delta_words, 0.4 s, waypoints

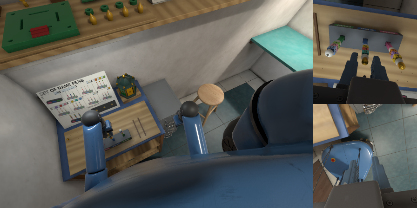R 134 728 285, -3 100 9, 94 0 35, 28. L -281 755 232, 1 100 -1, -92 0 -40, 28. Base. Camera 927, 0 87 50, 100 0 0

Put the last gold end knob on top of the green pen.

L left 25 up 22 ccw 14 B500500500
